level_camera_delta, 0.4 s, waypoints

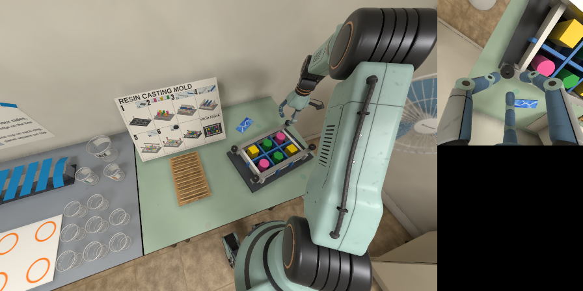R 332 597 546, -1 100 -1, -90 -1 -44, 40, tips 0 -28 147, 24 14 147, -24 14 147. Base. Camera 1515, 0 84 54, 100 0 0

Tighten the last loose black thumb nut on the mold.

R507514504501485500499t500501500i500500500m500500500
